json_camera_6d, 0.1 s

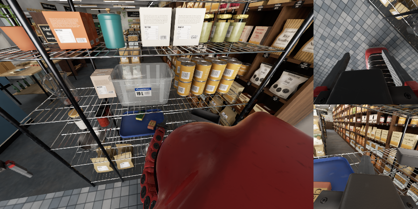R 82 112 882, 36 -56 74, 93 23 -28, 0. L -559 314 407, 0 78 62, 60 -50 62, 80. Camera 747, 0 -78 -62
{"right": {"position": [0.082, 0.112, 0.882], "rotation": [0.010, -0.795, -0.607, 0.933, 0.225, -0.280], "gripper": 0.000}, "left": {"position": [-0.559, 0.314, 0.407], "rotation": [-0.799, -0.375, 0.470, 0.601, -0.498, 0.625], "gripper": 0.080}}

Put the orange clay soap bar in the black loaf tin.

{"right": {"position": [0.076, 0.115, 0.883], "rotation": [0.018, -0.805, -0.593, 0.933, 0.226, -0.279], "gripper": 0.040}, "left": {"position": [-0.558, 0.314, 0.407], "rotation": [-0.799, -0.376, 0.470, 0.601, -0.498, 0.625], "gripper": 0.080}}
